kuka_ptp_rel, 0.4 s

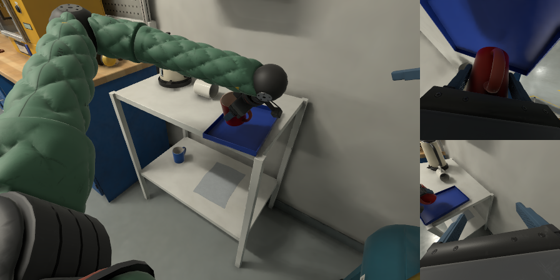R joints 65 35 -38 117 -117 72 -2, 796 -62 294, 62 64 -46, 78 -54 31, 110. L joints 112 55 -113 128 -116 107 -25, 673 338 96, 35 59 -73, -94 18 -30, 77. Torso joints 563. Camera 132 52 454, 63 46 -63, 59 -81 0

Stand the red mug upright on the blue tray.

R: PTP_REL {A1 -0.08, A2 0.03, A3 -0.01, A4 0.04, A5 -0.04, A6 -0.05, A7 -0.01}
L: PTP_REL {A1 0.62, A2 -1.69, A3 -3.47, A4 -1.52, A5 3.55, A6 -0.64, A7 -12.04}
L: GRIP(66.5)
SET_torso({t1 0.8})
